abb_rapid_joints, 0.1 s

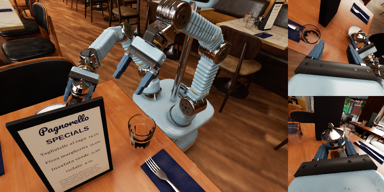R joints -14 30 19 81 71 17 58, 642 122 101, 57 82 -9, 78 -50 38, 51. L joints 86 -17 89 69 -5 73 -157, 512 215 176, 64 2 -77, 28 -93 22, 74. Torso joints 159. Camera 726 535 454, -50 -57 -65, -79 60 8
T_ROB_R: MoveAbsJ [-13.8,29.8,19.0,81.4,71.5,17.4,57.6], vmax, fine, tool0;
T_ROB_R: g_MoveTo 50.5;
T_ROB_L: MoveAbsJ [85.6,-17.3,88.8,68.7,-5.2,72.8,-157.1], vmax, fine, tool0;
T_ROB_L: g_MoveTo 73.5;
Set_torso [158.9];

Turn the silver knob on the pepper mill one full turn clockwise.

T_ROB_R: MoveAbsJ [-21.6,31.9,4.6,72.6,59.0,24.4,84.1], vmax, fine, tool0;
T_ROB_R: g_MoveTo 40.7;
T_ROB_L: MoveAbsJ [84.9,-16.9,86.4,69.6,-5.9,71.9,-155.2], vmax, fine, tool0;
